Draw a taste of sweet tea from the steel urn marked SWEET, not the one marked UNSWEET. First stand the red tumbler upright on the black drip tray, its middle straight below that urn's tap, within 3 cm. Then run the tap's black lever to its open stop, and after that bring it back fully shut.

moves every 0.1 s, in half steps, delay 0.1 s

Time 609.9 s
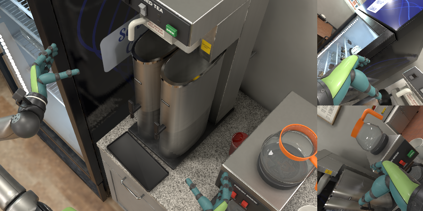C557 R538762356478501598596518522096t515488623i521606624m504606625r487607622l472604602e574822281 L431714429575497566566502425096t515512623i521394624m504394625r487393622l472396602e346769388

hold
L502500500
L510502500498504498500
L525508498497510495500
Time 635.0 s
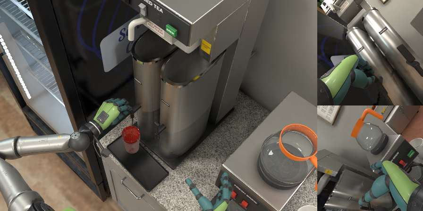C557 R538762356478501598596518522096t515488623i521606624m504606625r487607622l472604602e574822281 L472804442557554562464584460007t515465624i521443626m504442625r488448622l472446609e351814398

L492516488527500474500
L492516490524500478500
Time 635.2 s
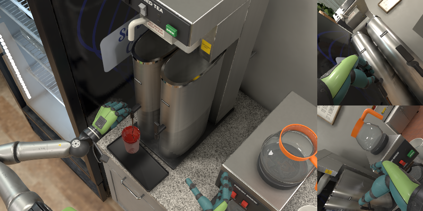C557 R538762357478501598596518522096t515488623i521606624m504606625r487607622l472604602e574822281 L471805440562541567472591470007t514464624i521443626m504442625r488448622l472446609e350822395

L493514493522500482500e509596461
L495514493517500483500t503490497m500504498e513586462
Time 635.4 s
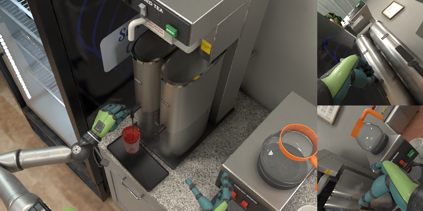C557 R538762357478501598596518522096t515488623i521606624m504606625r487607622l472604602e574822281 L470807440564531570479595478007t514464624i521443626m504442625r488448622l472446609e351833391

L497510495513500486500t503492498m500503499e516572466
L497508495510500492500t503492498i499509497m501505498
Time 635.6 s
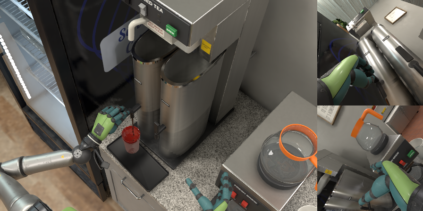C557 R539762357478501598596518522096t515488623i521606624m504606625r487607622l472604602e574822281 L470807439566523571484597483007t515463624i521442626m504441626r488448622l472446609e352841387

Li499510496m501506497
L498504498t502494498i499510496
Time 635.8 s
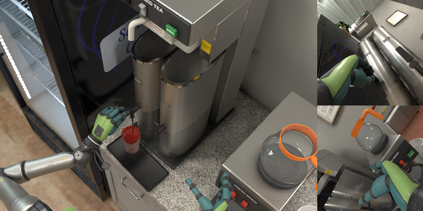C557 R539762357478501598596518522096t515488623i521606624m504606625r487607622l472604602e574822281 L470807439566521572486598485006t515462624i521441627m504440626r488448622l472446609e353844386

L498504498
hold
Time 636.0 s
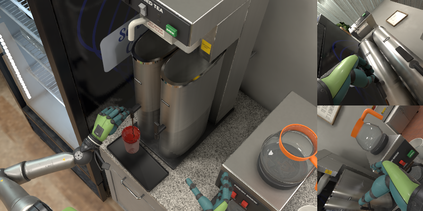C557 R539762357478501598596518522096t515488623i521606624m504606625r487607622l472604602e574822281 L470808439566521572486598485007t515462624i521441626m504440626r488448622l472446609e353844386

hold
hold
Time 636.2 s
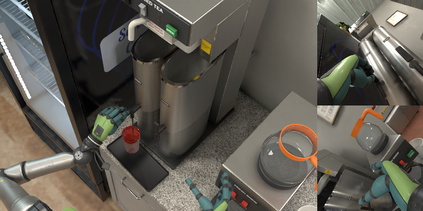C557 R539762357478501598596518522096t515488623i521606624m504606625r487607622l472604602e574822281 L470808439566521572486598485007t515462623i521441626m504440626r488448622l472446609e353844386

hold
hold
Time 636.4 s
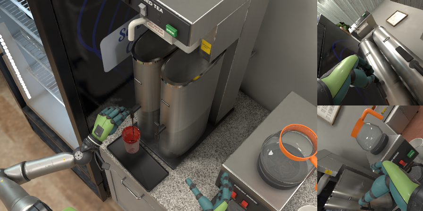C557 R539762357478501598596518522096t515488623i521606624m504606625r487607622l472604602e574822281 L470808439566521572486598485007t515462623i521440626m504440626r488448622l472446609e353844386

L500498498493500505500
L502492500486500512500
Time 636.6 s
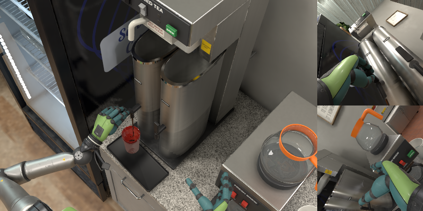C557 R538762357478501598596518522096t515488623i521606624m504606625r487607622l472604602e574822281 L470807439566523571484597483006t515462623i521441626m504440626r488448622l472446609e353842387

L506486503480500519500i499511496
L507484507476500522500
